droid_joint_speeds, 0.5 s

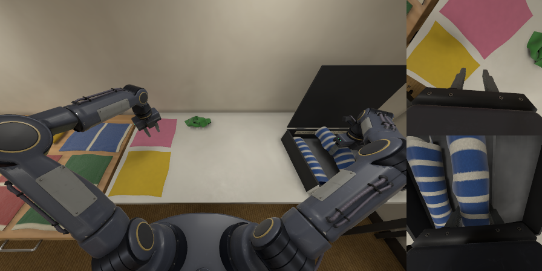R joints 48 42 5 46 -24 73 -42, 440 -684 118, 0 -14 -99, 1 -99 14, 56. L joints 26 30 40 87 -42 72 64, 516 253 182, 9 0 -100, 64 -76 6, 40. Torso joints 496. Base. Head 0 49. Camera 51 -1 687, 66 0 -75, 0 -100 0

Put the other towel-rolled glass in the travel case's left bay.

[0.01, 0.03, 0.00, 0.01, 0.00, -0.04, 0.01, 0.52, 0.00, 0.00, 0.00, 0.00, 0.00, 0.00, 0.00, 0.64, 0.000, 0.000, 0.000, 0.000, 0.00, 0.00]
